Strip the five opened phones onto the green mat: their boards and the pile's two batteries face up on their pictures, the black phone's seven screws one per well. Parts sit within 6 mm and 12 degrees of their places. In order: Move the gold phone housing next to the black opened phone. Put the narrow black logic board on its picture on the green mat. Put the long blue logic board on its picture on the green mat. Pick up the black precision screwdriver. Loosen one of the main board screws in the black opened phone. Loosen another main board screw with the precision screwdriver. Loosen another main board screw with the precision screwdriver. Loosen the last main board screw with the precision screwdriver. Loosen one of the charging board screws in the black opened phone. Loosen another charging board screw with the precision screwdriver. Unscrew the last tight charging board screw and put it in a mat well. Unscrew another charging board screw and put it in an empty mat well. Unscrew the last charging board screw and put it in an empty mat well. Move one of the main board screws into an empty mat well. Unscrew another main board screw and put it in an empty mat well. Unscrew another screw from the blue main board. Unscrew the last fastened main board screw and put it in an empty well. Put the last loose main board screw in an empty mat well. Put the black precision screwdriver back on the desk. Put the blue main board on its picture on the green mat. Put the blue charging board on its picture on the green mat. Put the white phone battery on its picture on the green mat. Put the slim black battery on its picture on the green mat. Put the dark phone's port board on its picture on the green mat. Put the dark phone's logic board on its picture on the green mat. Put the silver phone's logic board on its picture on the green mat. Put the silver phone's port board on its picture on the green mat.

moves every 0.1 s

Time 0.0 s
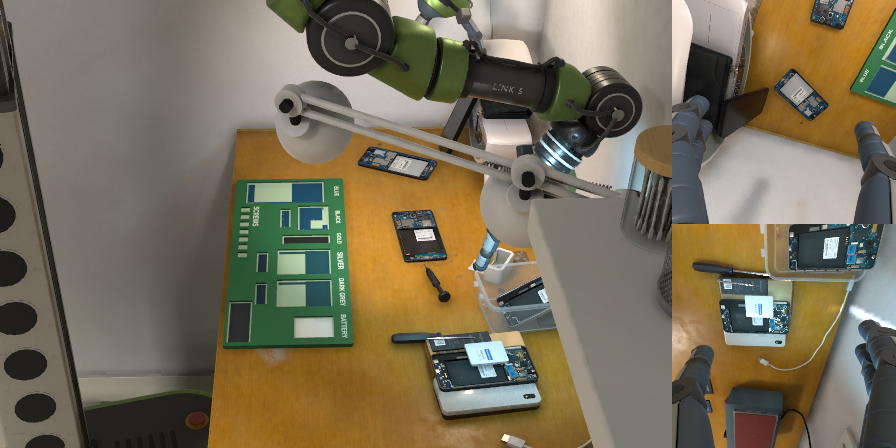C536 R568714528500600500596500526126t500425646i512574647m488574647e502629528 L546706654500600500403500474126t500575645i512426647m488426647e485614645

R498499500 L497498500
hold
hold
hold
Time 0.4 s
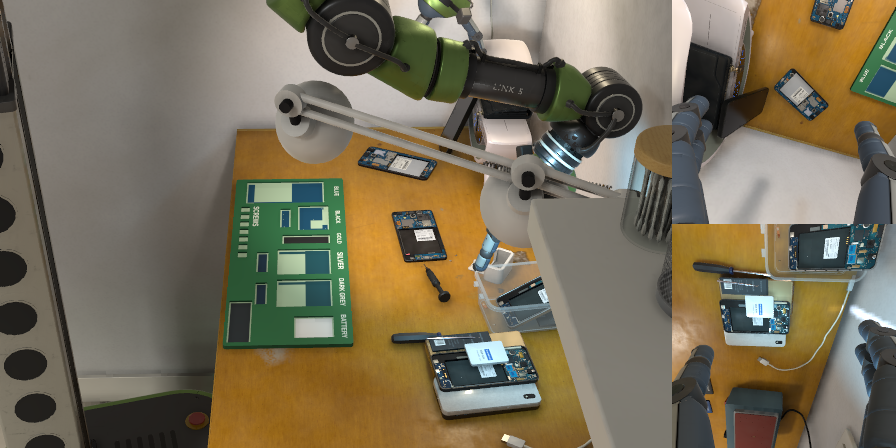C536 R567714528500600500596500526126t500425646i512574647m488574647e503629528 L546706654500600500403500474126t500575645i512426647m488426647e486613645

hold
hold
hold
R498498500
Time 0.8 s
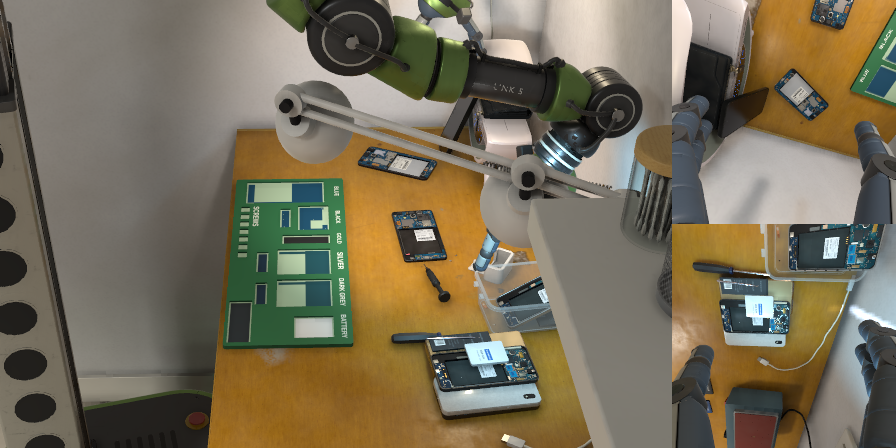C536 R568714528500600500596500526126t500425646i512574647m488574647e503629528 L546706654500600500403500474126t500575645i512426647m488426647e486613645

hold
Rt500501500i500499500m500499500 Lt500499500i500500499m500501500
R501499509498500496500t500509500i500491500m500491500 L493505496500505498500t500491500i500509500m500509500
R507500521495501491500t500512500i500488500m500488500 L489516491500513497500t500488500i500512500m500512500
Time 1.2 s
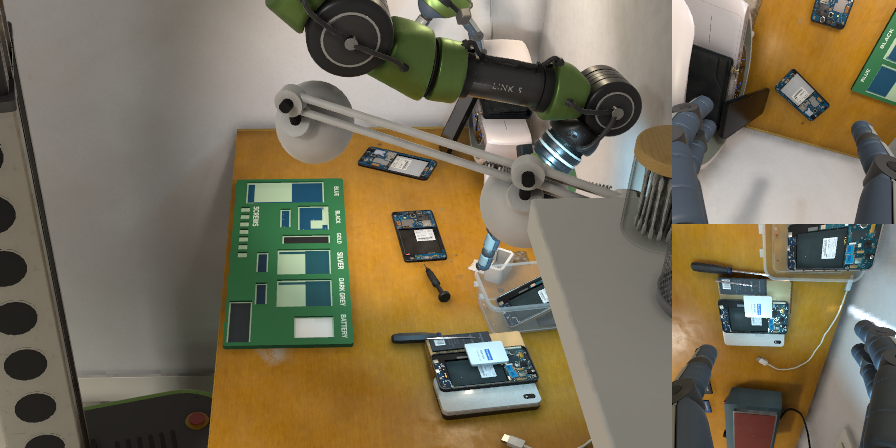C536 R568714529502600499596498526120t500431646i512567647m488567647e502630528 L546706654501600500403501476121t500569646i512432647m488432647e485614645

R512500539491502483500t500511499i500489499m500489499 L481529484501524495500t500489500i500512500m500511500
R515498554490504476500t500510499i500490499m500490499 L475537480501534493500t500489500i500511500m500511500
R513494563490507470500t500511500i500489500m500489500 L468540477500540493500t500489500i500511500m500511500
R509488563493510468500t500512500i500488500m500488500 L464537476500542493500t500489500i500512500m500511500
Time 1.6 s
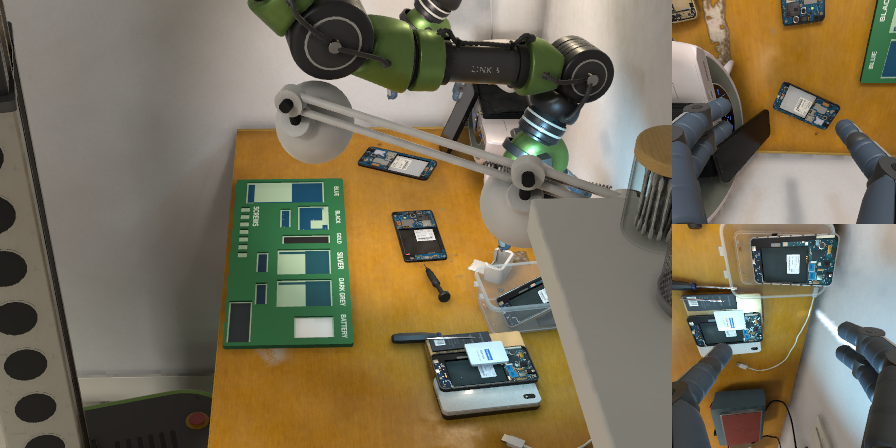C536 R573714540519598490596484524091t500445645i512553647m488553647e496634535 L538719647508600499401508515092t500555646i512447647m488446647e472630638

R499499500500500500500t500512500i500488499m500488499 L503492504500493501500t500489500i500511500m500511500
Rt500512495i500488494m500488494 Lt500489500i500512500m500511500
Rt500512489i500487488m500487488 Lt500489500i500512500m500511500
Rt500513485i500487486m500487486 Lt500489500i500512500m500512500
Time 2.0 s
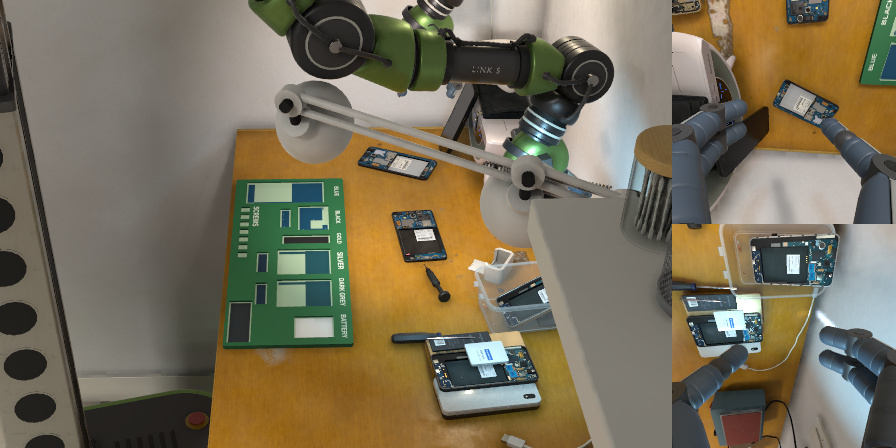C536 R573714541519598490596484525058t500461638i512536638m488536638e496634535 L541716649506600500400506503064t500542646i512461647m488459647e474628639

Rt500507494i500498498m500498498 Lt500497500i500501500m500502500
Rt500506498i500497499m500497499 Lt500492499i500506499m500506499
Rt500499499i500501499m500501499 Lt500499500i500501500m500501500
Rt500502496i500497495m500497495 Lt500495500i500505500m500505500
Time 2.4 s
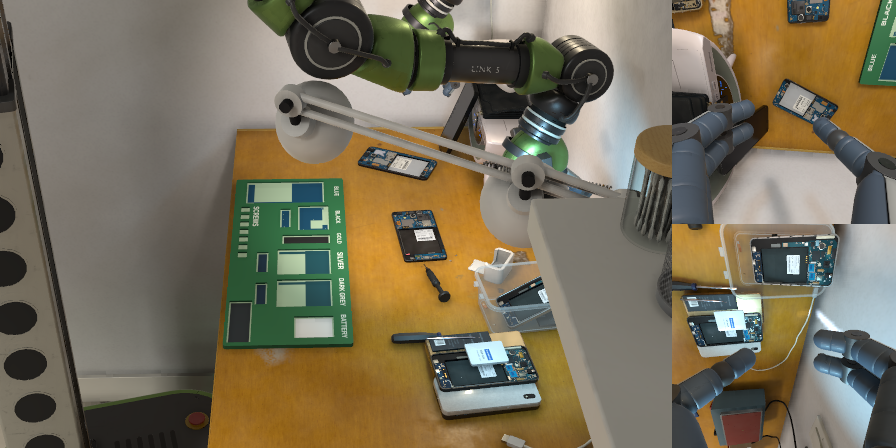C536 R573714541519598490596484525048t500467632i512532634m488532634e496634535 L540715649506600500400506503054t500536646i512466646m488465647e474628639

Ri500498496m500498496 Lt500490498i500507499m500508499
Rt500508497i500495498m500495498 Lt500476493i500517496m500518496
Rt500500499i500499499m500499499 Lt500501500i500500501m500501500
R499498504500500499500t500499500 L496501499500502499500t500508502i500495501
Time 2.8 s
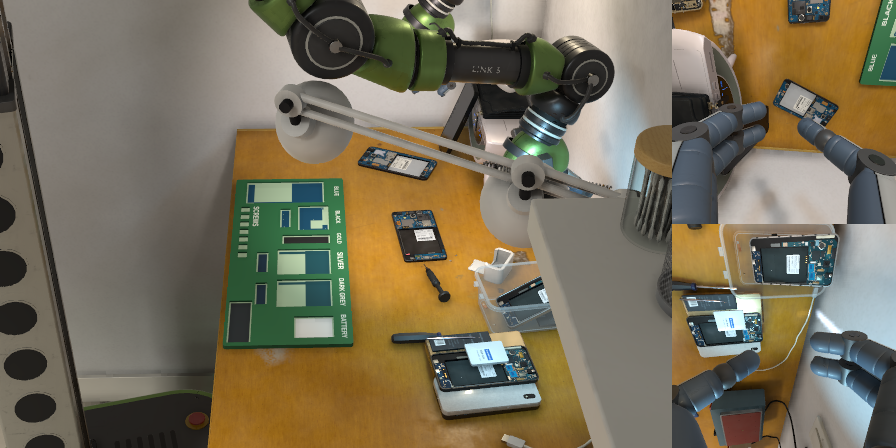C536 R573714541519598490596484525041t500471629i512529631m488529631e496634535 L541715649506600500400506503034t500525644i512474646m488474645e474628639

R500497515499499498500 L492506496500507498500
R500495531498498496500 L486513492500515497500
R501492550497497492500 L479520487499525495500
R500489563497498488500 L473523484499532494500
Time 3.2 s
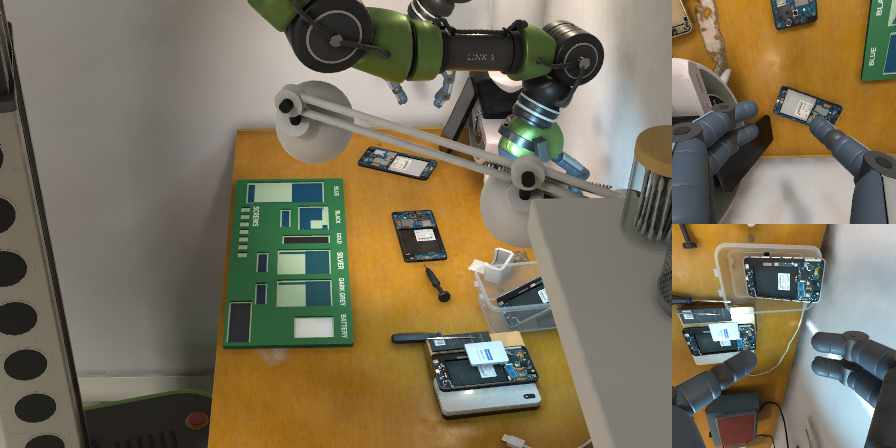C536 R574712552525596488594479527044t500469630i512530631m488530631e495634539 L537720646509600497403510522046t500532645i512469646m488469646e468634637

R498488569498502481500 L468522483499536493500
R495486563501508476500 L466518483499537493500
R490485547504515472500 L464512483499537494500
R487482528508520471500 L463507484499536495500
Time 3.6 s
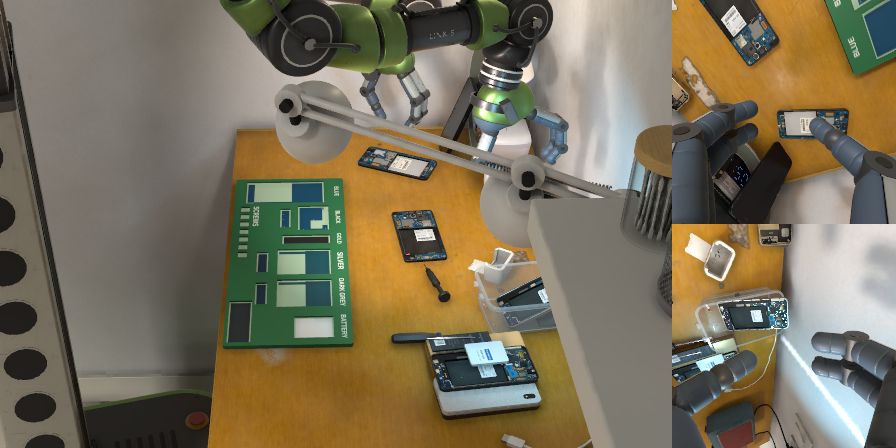C536 R573708572549586485587454517044t500469630i512530631m488530631e485639546 L526726640514598491422517560046t500532645i512469646m488469646e449646632

R483479508511524472500 L463501485499536495500
R480476493513526473500 L464497486500537496500
R477473481515528475500 L465492487500537496500
R473471473517529477500 L466487488500537496500
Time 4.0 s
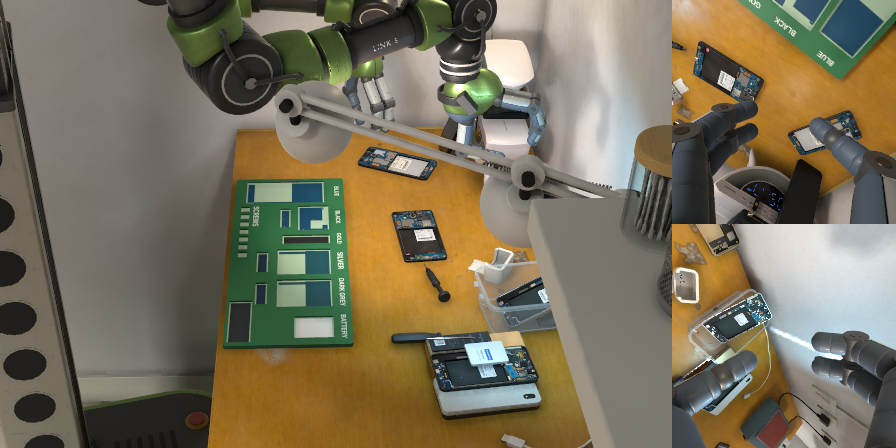C536 R567699570568570478568429484044t500469630i512530631m488530631e467650540 L514725635514598484455521587046t500532645i512469646m488469646e431653631

R468467467518529479500 L467483489500537495500
R464464463520529481500 L469478490501537494500
R460461460521529483500 L472474490501536494500
R460462462520527485500 L477473491502534493500
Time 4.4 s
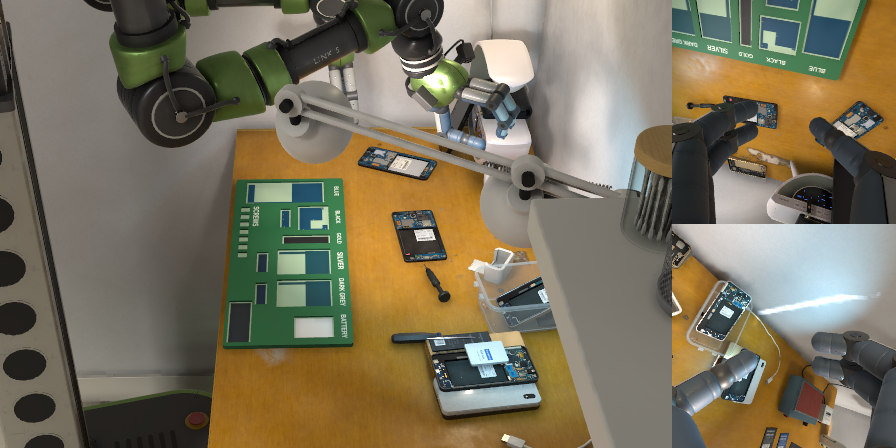C536 R555687557573561469540425447044t500469630i512530631m488530631e447655529 L504718632512597479498522598046t500532645i512469646m488469646e413656631

R466469468516522488500 L483476493501528494500
R476478478511515492500 L489482495501520495500
R487488488506508496500 L494489498
hold
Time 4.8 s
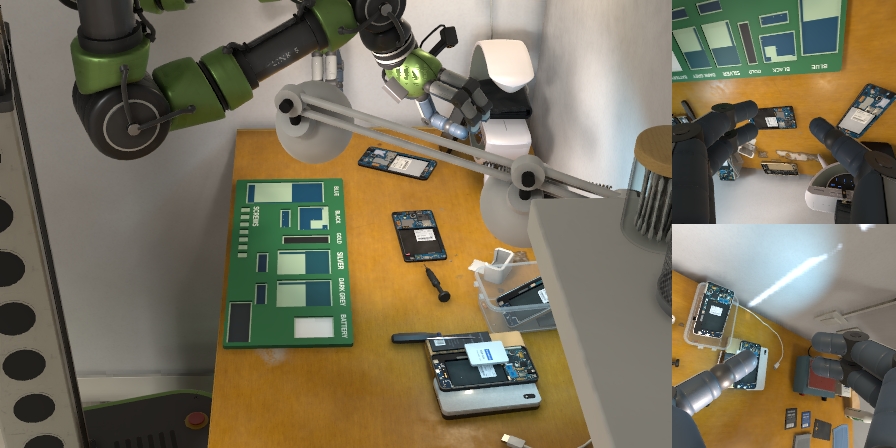C536 R547679550573559465523431432044t500469630i512530631m488530631e435656523 L500712630512597477520520596046t500532645i512469646m488469646e404656631

hold
hold
L499500499500500500500
hold
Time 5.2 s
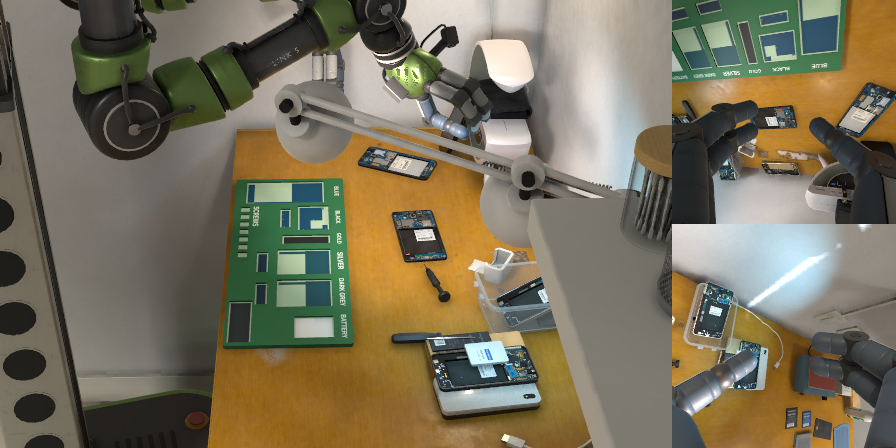C536 R547680550572559464523431432044t500469630i512530631m488530631e435656523 L500712630512597477521520596046t500532645i512469646m488469646e403656631

hold
R498499499
R498499499 L498499499
hold
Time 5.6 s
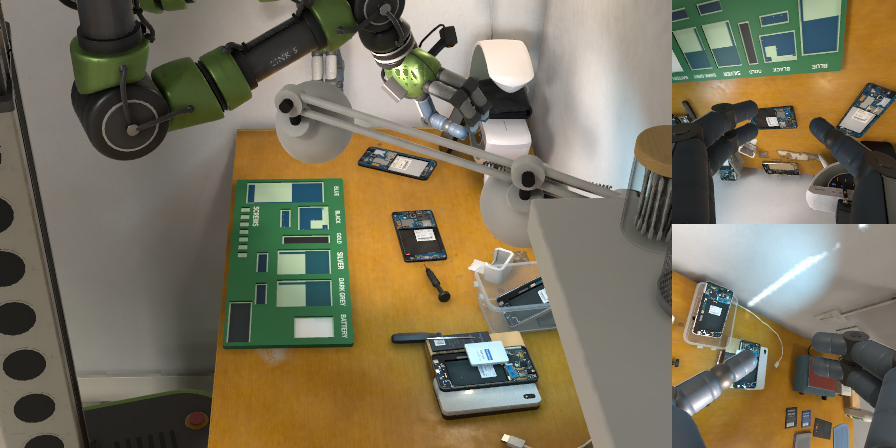C536 R547679550572559464523431432044t500469630i512530631m488530631e434656523 L500712630512597477521520596046t500532645i512469646m488469646e403656631

hold
hold
hold
B506502500
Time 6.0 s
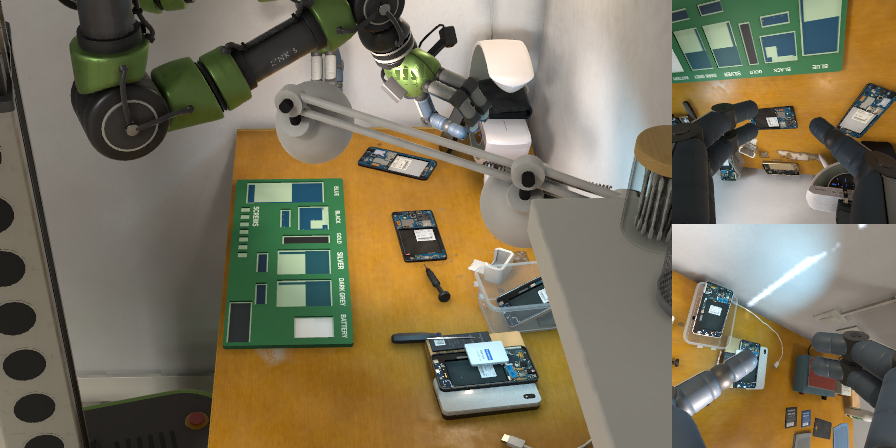C536 R547679550572559464523431432044t500469630i512530631m488530631e434656523 L500712630512597477521520596046t500532645i512469646m488469646e403656631

B517507501
B531512501
B542516502
B549519502
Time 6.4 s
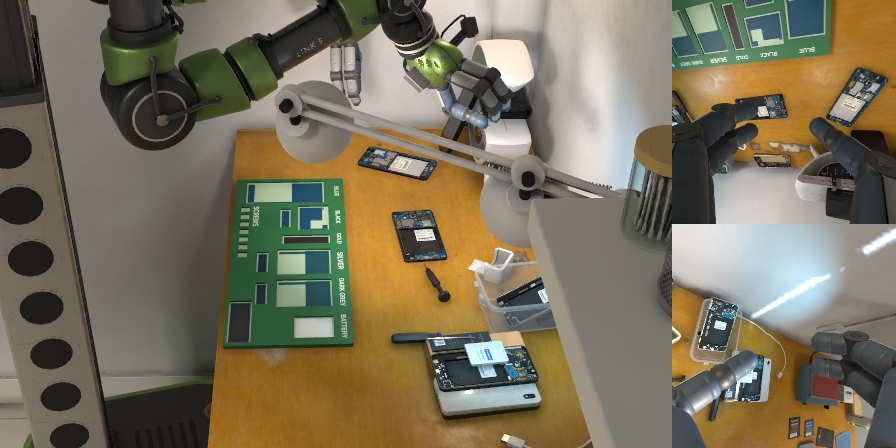C536 R558679558573559465523431432044t500469630i512530631m488530631e444656530 L510711638512597478520519596046t500532645i512469646m488469646e412656638

B550519503
R500500501500501500500 B545517502
B535513502
B522509501
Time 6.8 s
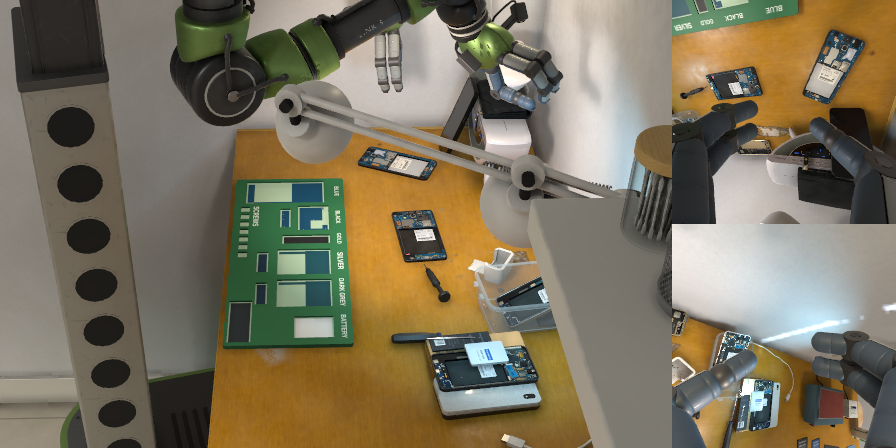C536 R575680572572559464524430432044t500469630i512530631m488530631e460656542 L527713652512597477520520596046t500532645i512469646m488469646e428656650

hold
hold
hold
hold
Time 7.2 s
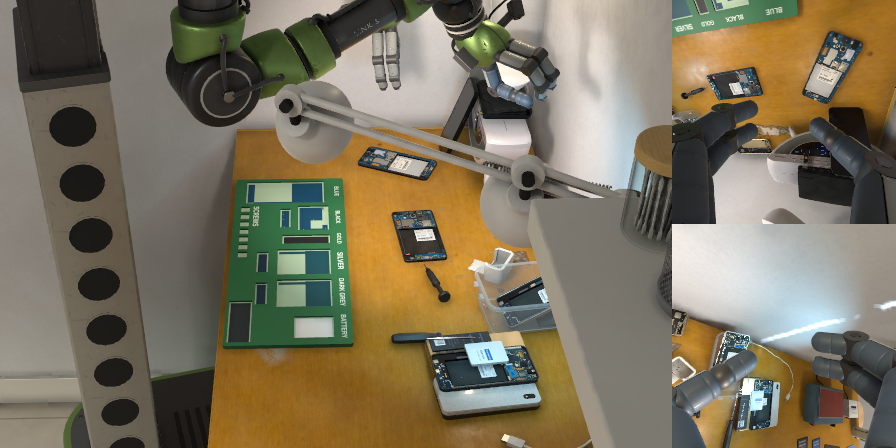C536 R573679571573559465523431432044t500469630i512530631m488530631e461656543 L525711651513597478520520596046t500532645i512469646m488469646e429656651

hold
hold
hold
hold
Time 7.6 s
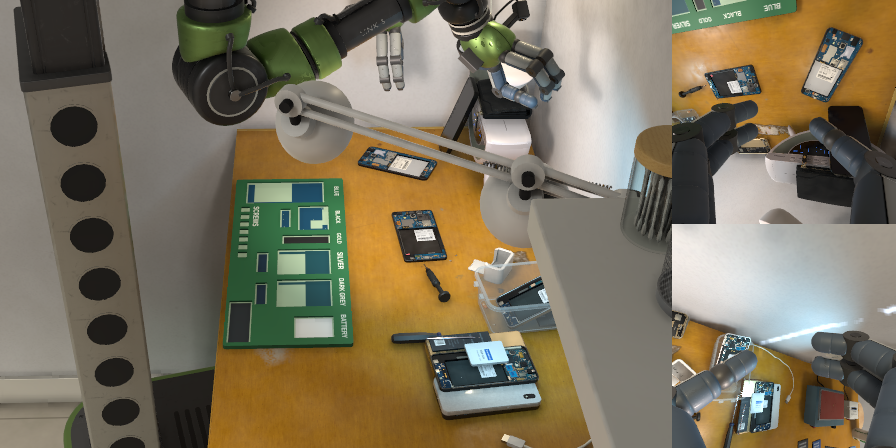C536 R575680572573559465524431432044t500469630i512530631m488530631e462656544 L527712652512597477520520596046t500532645i512469646m488469646e430656651

hold
hold
hold
hold
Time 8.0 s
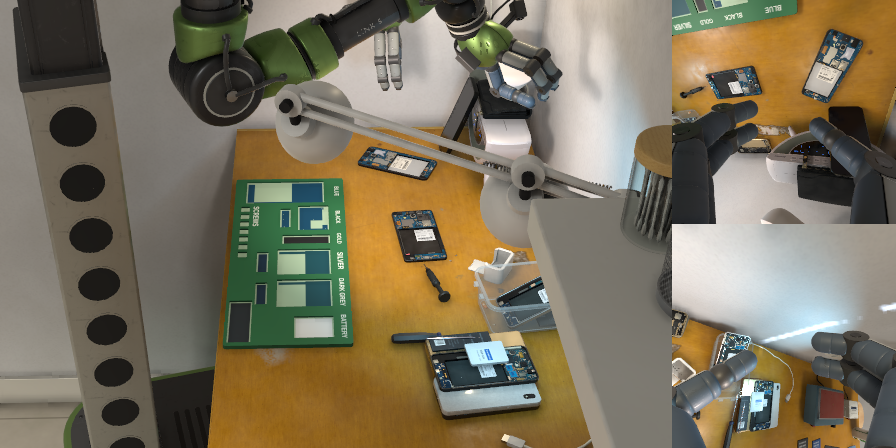C536 R574679571573559465523431432044t500469630i512530631m488530631e462656543 L526712651512597478520520596046t500532645i512469646m488469646e430656651

hold
R499502500 L499502500
R498507500e500507500 L498507500e500507500
R497514499e500516500 L498514499e500516500
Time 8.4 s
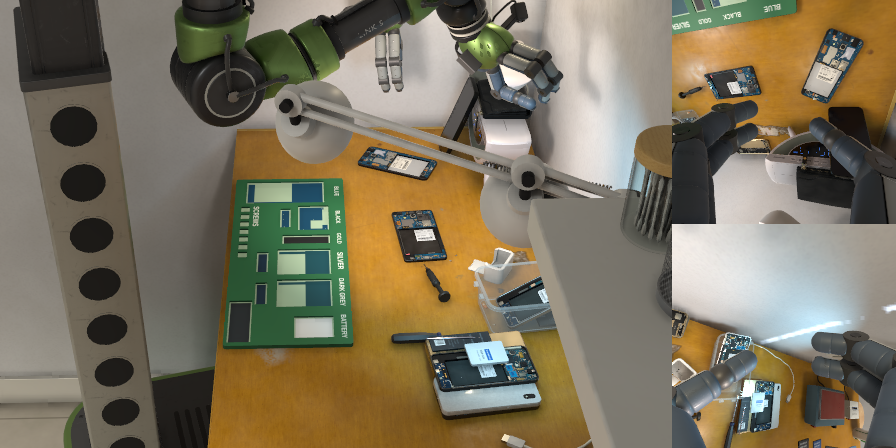C536 R574681571573559465523431432044t500469630i512530631m488530631e462656543 L526713651512597477520520596046t500532645i512469646m488469646e430656651

R498522499e501524500 L499522500e501524500
R499529500e500527500 L499529500e501527500
R500532500e500527500 L500532500e501527500
R500530500e500527500 L499530500e500527500
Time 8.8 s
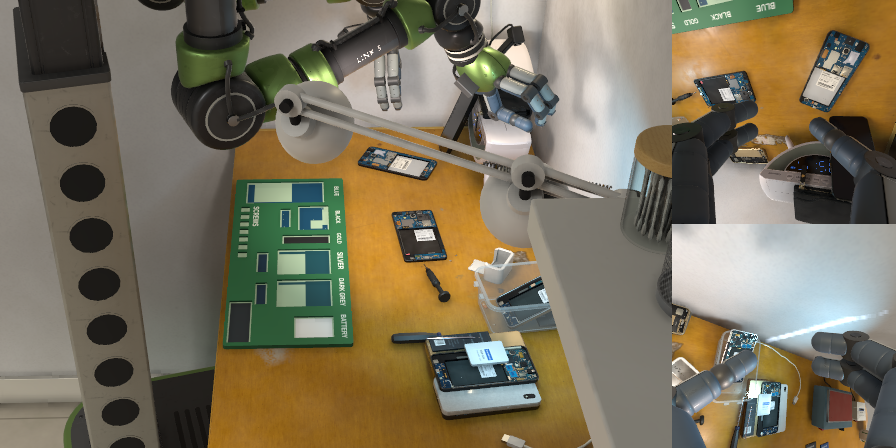C536 R574691571573559465523431432044t500469630i512530631m488530631e462664543 L526723651512597477520520596046t500532645i512469646m488469646e430664651

R499529500e500527500 L499529500e500527500
R499527500e500527500 L499527500e500527500
R498526500e500527500 L499526500e500527500
R499525500e501527500 L499525500e501527500
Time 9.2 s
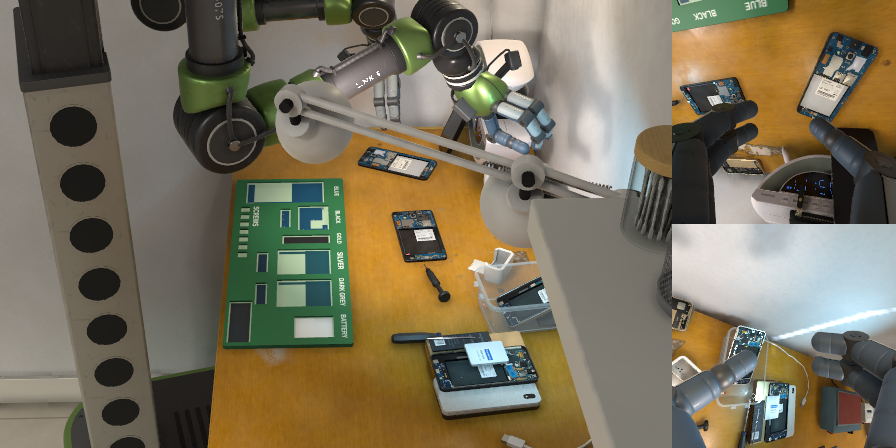C536 R574700571573559465523431432044t500469630i512530631m488530631e461674543 L526733651512597477520520596046t500532645i512469646m488469646e430673651

R499525500e500527500 L499526500e501527500
R499526500e501527500 L499526499e500527500
R499526499e500527500 L499526499e500527500
R499526499e500527500 L499526499e500527500
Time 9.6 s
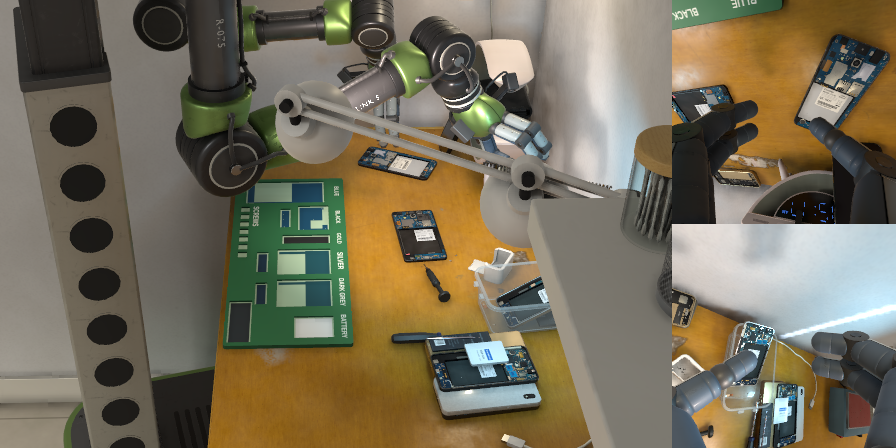C536 R574709571573559465523431432044t500469630i512530631m488530631e461683543 L526742651512597477520520596046t500532645i512469646m488469646e430683651

R499523499e501527501 L499524500e501527500
R499518500e502526501 L499518500e501526500
R499510500 L499510500
hold
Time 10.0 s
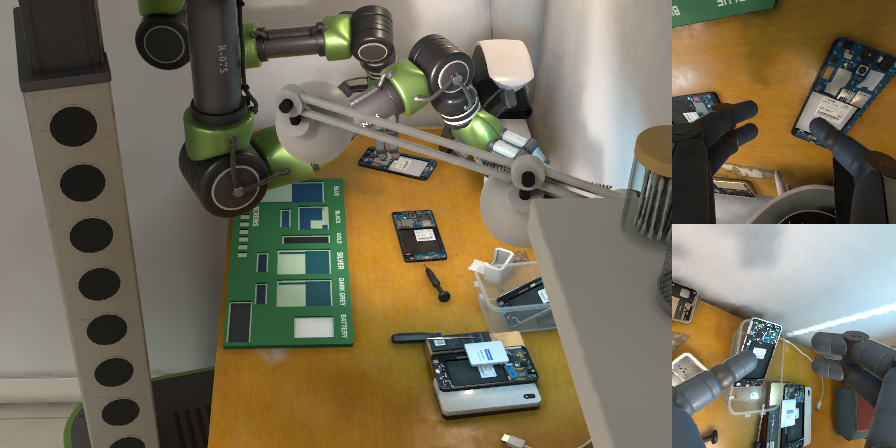C536 R574715571573559465523431432044t500469630i512530631m488530631e462691543 L526748651512597477520520596046t500532645i512469646m488469646e430691651

hold
R499500500
hold
hold
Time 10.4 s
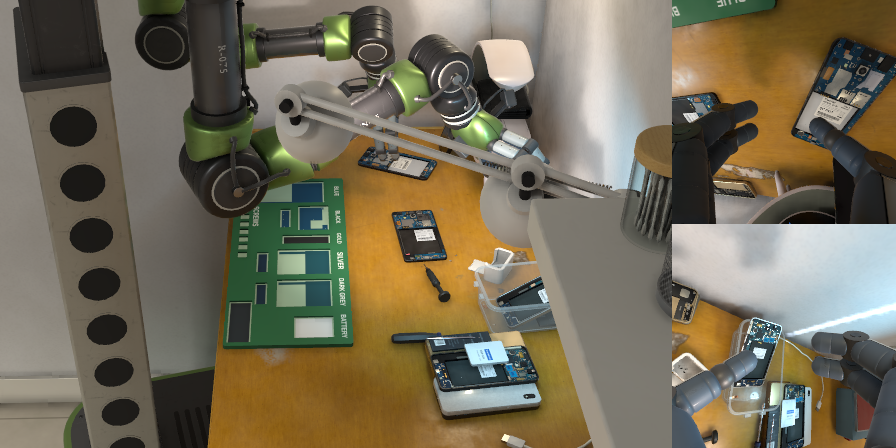C536 R574715571573559465523431432044t500469630i512530631m488530631e462692543 L526748651512597477520520596046t500532645i512469646m488469646e430691651

R498506503500493503500t500507500i500493500m500493500 L500500500
R497512507499485507500t500502499i500498499m500498499
R495520511498475512500t500510495i500492497m500492497
R494524514496469514500t500505500i500495500m500495500
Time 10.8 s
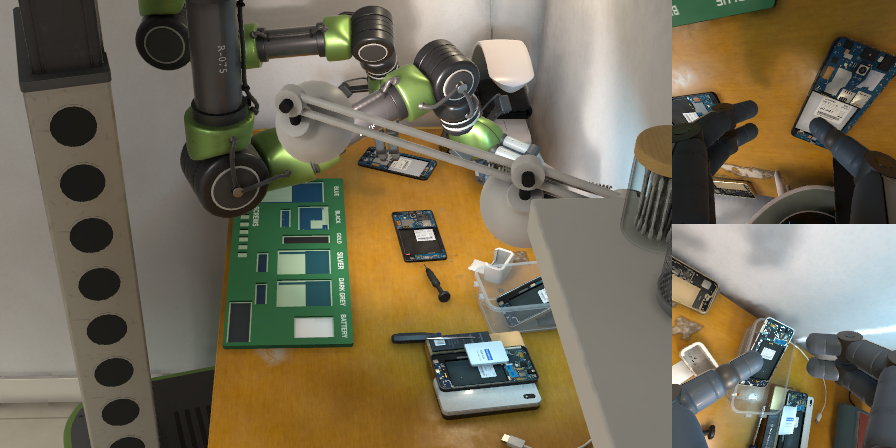C536 R573720574573565477542432439030t500476627i512524629m488524629e462692544 L526748651512597477520520596046t500532645i512469646m488469646e430691651

R493527516494465515500
R493528518492464515500t500502503i500497502m500497502
R493529518490464515500t500506498i500495499m500495499
R494528518489464513500t500515492i500489495m500489495
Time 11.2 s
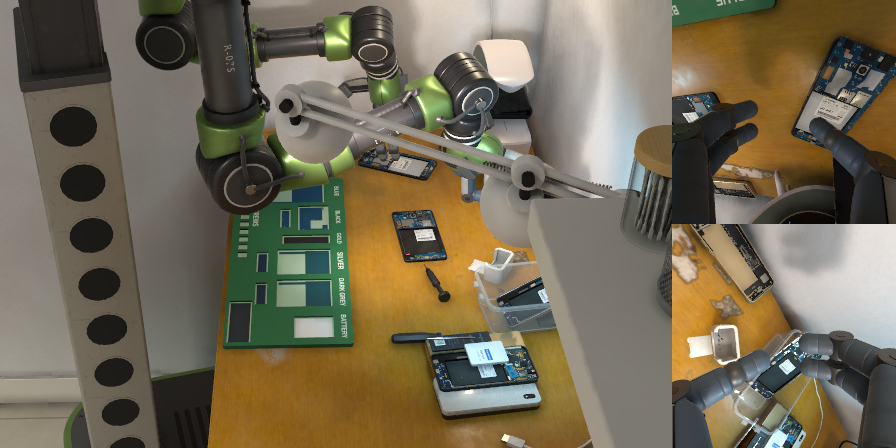C536 R571730581565576500572438470020t500482628i512519630m488519630e467692546 L526748651512597477520520596046t500532645i512469646m488469646e430691651

R496527516487464512500t500500501i500499500m500499500
R498525515486464510500t500495503
R500523514485464508500
R502521513484464506500
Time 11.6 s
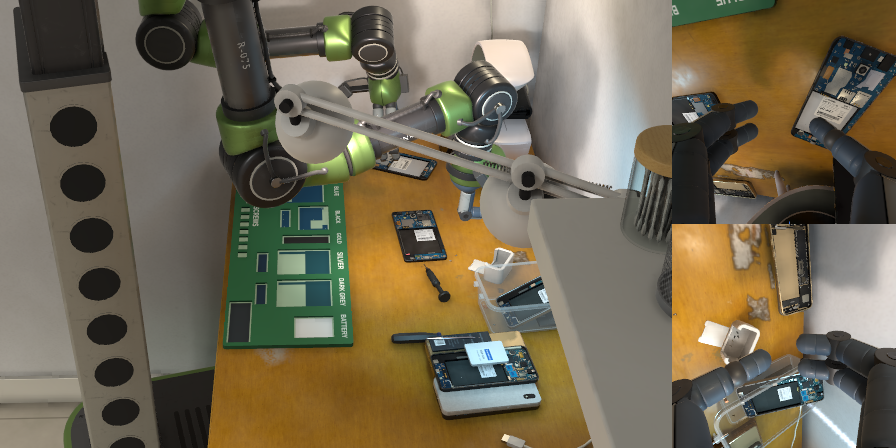C536 R571739586553584512583445514021t500481629i512518630m488518630e475691549 L526748651512597477520520596046t500532645i512469646m488469646e430691651

R504519511484463505500
R506517510484463504500
R509516509485463506500
R512516508487464509500
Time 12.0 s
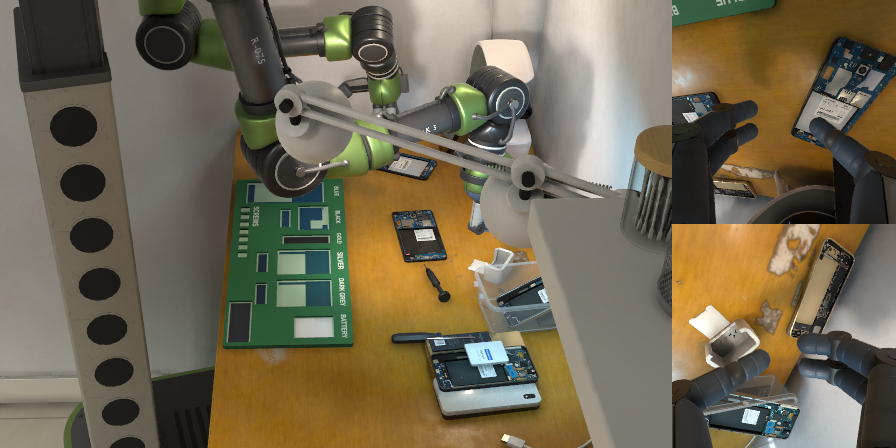C536 R573745589542589517570457557022t500480629i512519630m488519630e482690553 L526748651512597477520520596046t500532645i512469646m488469646e430691651

R515515507487465513500
R517514506487465514500
R519511505486465513500
R520510504485465512500
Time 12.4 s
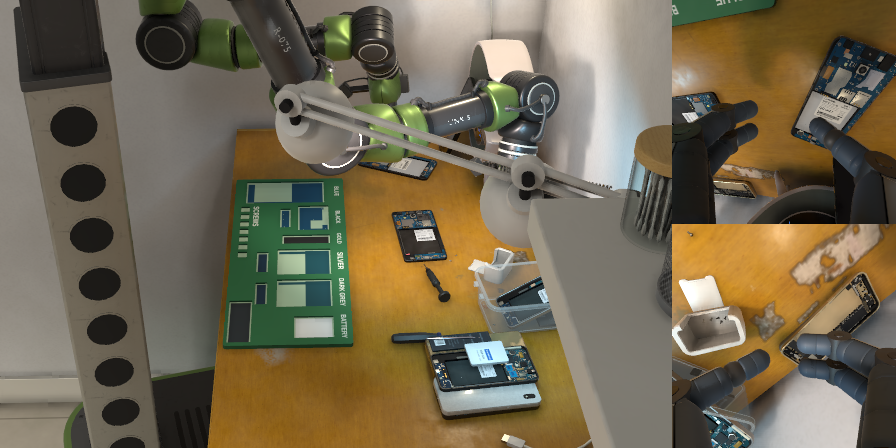C536 R579750592520597515545477586022t500480629i512519630m488519630e496685560 L526748651512597478520520596046t500532645i512469646m488469646e430691651

R521508502484465510500
R521508502482465509500
R522507501482465507500
R523505501481466505500
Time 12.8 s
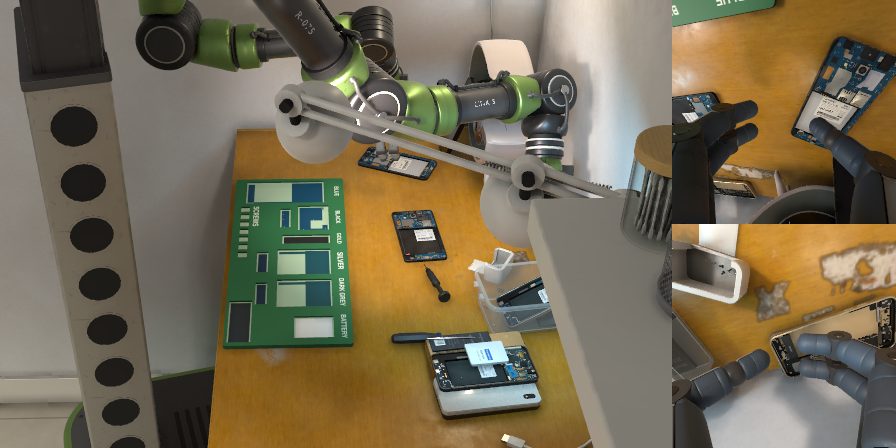C536 R586753592506600500507499600022t500480629i512519630m488519630e509677568 L526748651512597478520520596046t500532645i512469646m488469646e430691651

R520504500484471503500
R515502500488478501500
R508501500493487500500
hold
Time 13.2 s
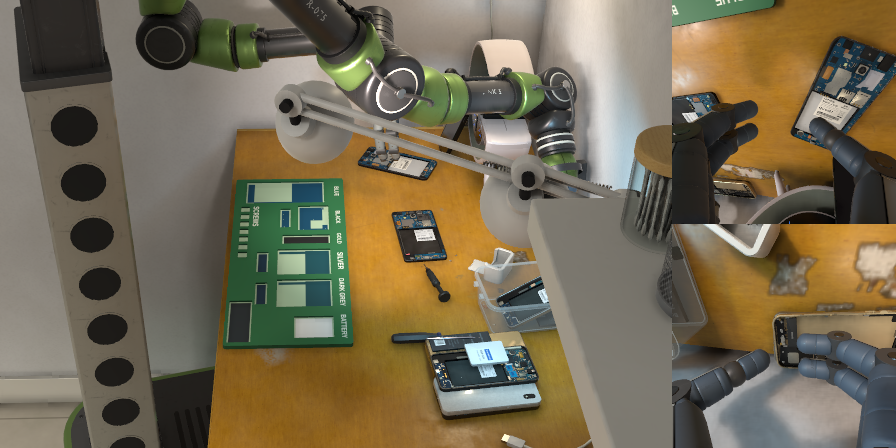C536 R591754592505599488482513598022t500480629i512519630m488519630e515672574 L526748651512597477520520596046t500532645i512469646m488469646e430691651

hold
hold
R499506499
R499513499501501499500
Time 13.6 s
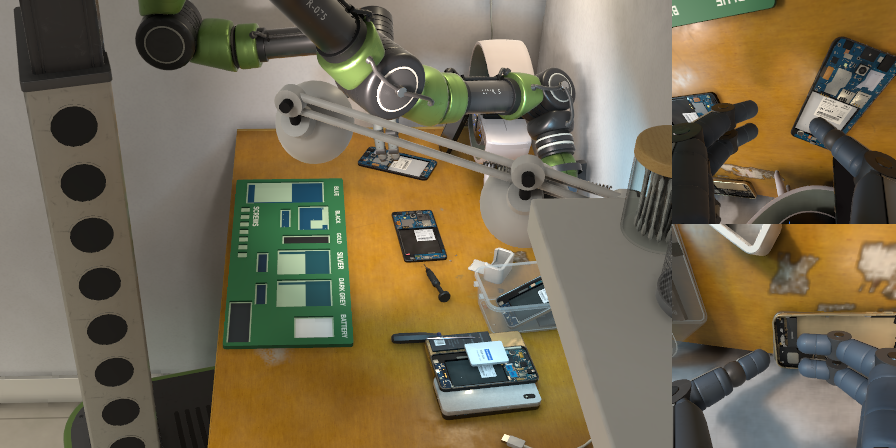C536 R591755592506599488482513597022t500480629i512519630m488519630e515671575 L526748651512597477520520596046t500532645i512469646m488469646e429691651

R499518499
R499517499501502499500
R499513499
R499510499
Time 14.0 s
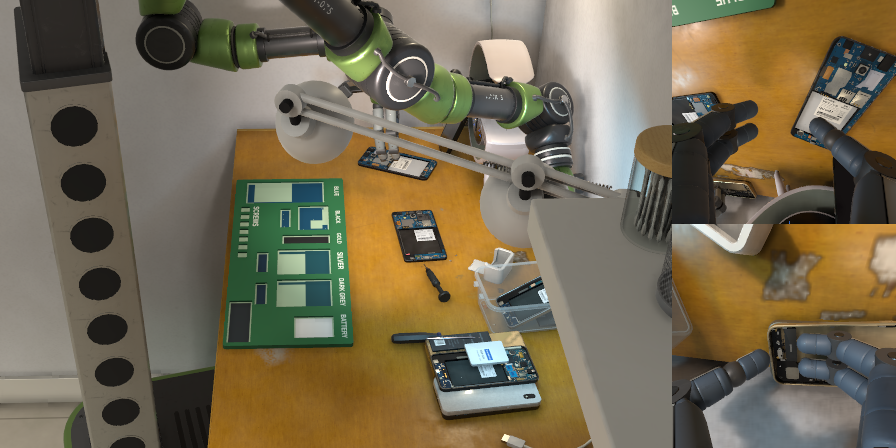C536 R591761591506599488484513598022t500480629i512519630m488519630e518668576 L526748651512597477520520596046t500532645i512469646m488469646e430691651

R499507499500500500500
R499505499
R498503499
hold
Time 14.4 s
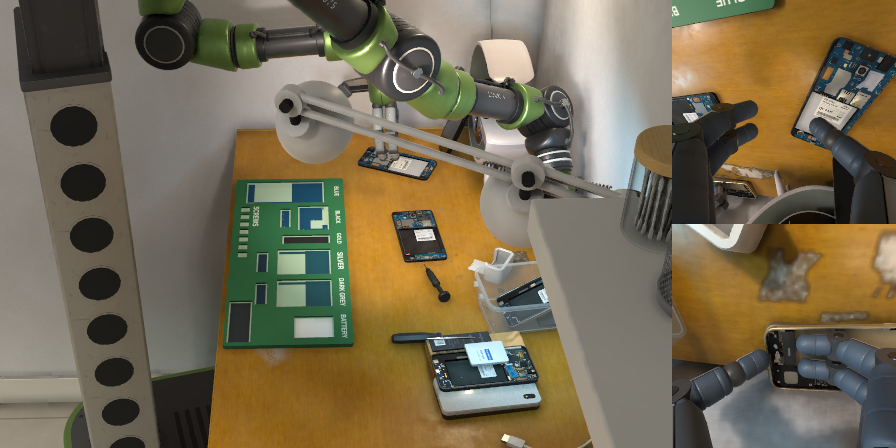C536 R591763592506599488484513598021t500480629i512518629m488518630e521666578 L526748651512597477520520596046t500532645i512469646m488469646e430691651

Ri500502502m500501501
hold
Ri500502503
Ri500503503m500502501
